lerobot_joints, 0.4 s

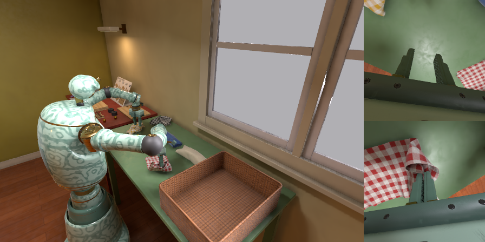R joints 114 61 -117 122 -125 102 50, 401 -314 79, -7 -17 -98, -35 -92 19, 2. L joints 106 33 -92 108 130 -109 -49, 463 120 161, 0 1 -100, 36 -93 -1, 38. Torso joints 280. Base. Camera -78 -1149 819, 55 72 -43, 80 -61 0
{"right_j1.pos": 113.6, "right_j2.pos": 61.1, "right_j3.pos": -117.4, "right_j4.pos": 122.4, "right_j5.pos": -125.5, "right_j6.pos": 101.7, "right_j7.pos": 49.5, "right_grip.pos": 2, "left_j1.pos": 106.4, "left_j2.pos": 33.2, "left_j3.pos": -92.4, "left_j4.pos": 107.8, "left_j5.pos": 130.5, "left_j6.pos": -109.2, "left_j7.pos": -49.5, "left_grip.pos": 35, "t1.pos": 280.1, "forward.pos": 0.0, "left.pos": 0.0, "turn_left.pos": 0.0}

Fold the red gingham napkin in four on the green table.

{"right_j1.pos": 115.1, "right_j2.pos": 54.9, "right_j3.pos": -116.7, "right_j4.pos": 120.6, "right_j5.pos": -124.5, "right_j6.pos": 106.4, "right_j7.pos": 50.7, "right_grip.pos": 2, "left_j1.pos": 108.4, "left_j2.pos": 44.3, "left_j3.pos": -93.1, "left_j4.pos": 105.5, "left_j5.pos": 132.7, "left_j6.pos": -111.5, "left_j7.pos": -49.5, "left_grip.pos": 39, "t1.pos": 280.1, "forward.pos": 0.0, "left.pos": 0.2, "turn_left.pos": 0.0}
